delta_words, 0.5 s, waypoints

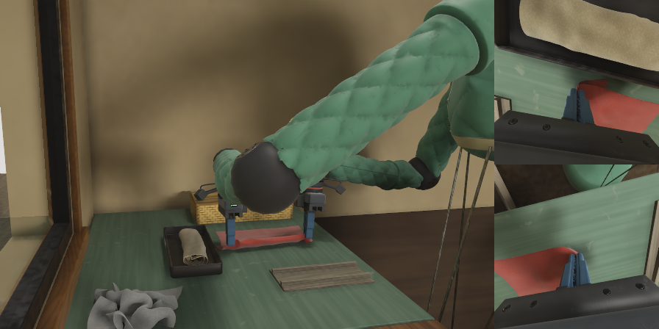R 176 435 1282, -5 99 -12, 23 -11 -97, 2. L -42 434 1216, 2 100 -10, -23 10 97, 3. Base. Camera 467, 0 18 98, 100 -1 0

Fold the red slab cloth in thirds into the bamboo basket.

R right 1 down 9 near 9 tipnear 2 tipright 1 open 1 L right 1 down 10 near 10 tipnear 2 open 2 B500500500
